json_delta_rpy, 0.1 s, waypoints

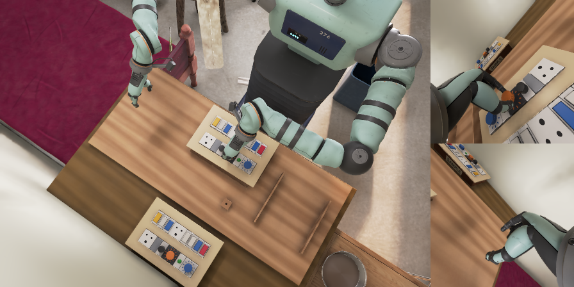R 511 -353 170, 0 0 -100, 100 0 0, 36, tips 13 6 104, 13 72 105, 5 36 63. L 495 -24 101, 0 0 -100, -100 0 0, 11, tips 13 -22 104, 13 -55 105, 6 -37 53. Base. Camera 708 57 1107, -20 -14 -97, -55 83 0

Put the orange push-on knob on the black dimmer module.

{"right": {"position": {"x": 0.3, "y": 0.2, "z": -0.1}, "rotation": {"roll": -0.1, "pitch": 0.1, "yaw": 0.3}, "thumb": {"thumb_x": -0.1, "thumb_y": 0.3, "thumb_z": 0.0}, "index": {"index_x": 0.1, "index_y": -0.1, "index_z": 0.0}, "middle": {"middle_x": 1.0, "middle_y": 0.0, "middle_z": -0.8}}, "left": {"position": {"x": 0.0, "y": -0.6, "z": -5.5}, "rotation": {"roll": -0.1, "pitch": -0.2, "yaw": 0.4}, "grip": 0.00, "thumb": {"thumb_x": 1.0, "thumb_y": -13.3, "thumb_z": -3.6}, "index": {"index_x": 1.8, "index_y": 12.9, "index_z": -4.0}, "middle": {"middle_x": 0.0, "middle_y": 0.0, "middle_z": -0.1}}, "base": {"forward": 0.0, "left": 0.1, "turn_left": 0.0}}
